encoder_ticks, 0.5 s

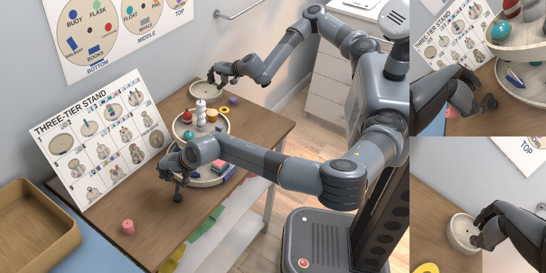R joints 71 74 -87 121 25 -80 109, 622 -252 81, 28 -16 -95, 82 -47 32, 23, tips 17 27 123, 25 67 124, 6 67 125, -13 40 66. L joints 88 86 -95 106 89 -37 21, 639 300 98, 0 0 -100, -93 36 -1, 41, tips 16 -18 124, 26 -75 125, 6 -76 124, -13 -40 67. Torso joints 542. Base. Camera 393 1018 970, 16 -72 -68, -98 -21 0
2851,2894,1061,3421,2332,1139,3284,23,17,27,123,25,67,124,6,67,125,-13,40,66,3045,3027,965,3253,3056,1626,2283,41,16,-18,124,26,-75,125,6,-76,124,-13,-40,67,542,0,0,2048

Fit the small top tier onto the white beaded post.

2827,2881,1050,3428,2301,1129,3310,23,17,27,123,26,67,124,6,67,124,-13,40,66,3045,3025,967,3249,3068,1622,2271,41,16,-18,124,26,-75,125,6,-76,124,-13,-40,67,542,0,0,2048
